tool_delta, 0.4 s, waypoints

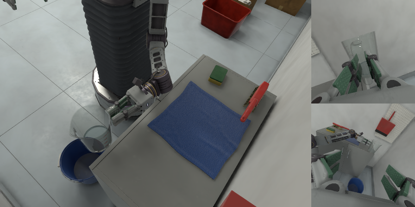R -434 481 758, 67 37 -65, -65 -14 -75, 112. L -92 634 356, -73 5 -68, -68 1 73, 20. Camera 1563, 7 83 55, 100 -8 0

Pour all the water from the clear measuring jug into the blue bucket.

R500500499500500500500 L502600529490501500480
